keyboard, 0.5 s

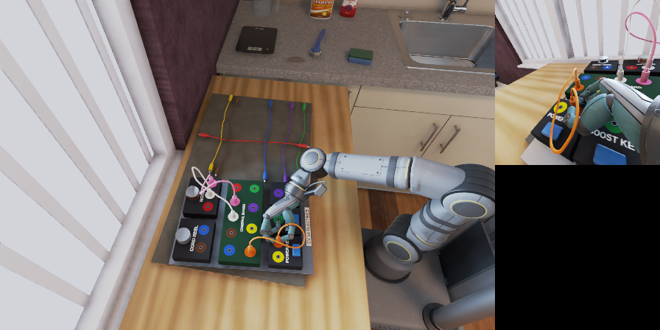R 71 674 282, 5 56 -82, -100 4 -4, 4, tips 21 28 90, 15 52 93, 6 37 52. Base. Camera 1623, 0 79 61, 100 1 0

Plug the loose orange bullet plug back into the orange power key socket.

> d1 r19 s2 z4 thumb -5 -1 1 index 0 1 -1 middle 0 -1 5
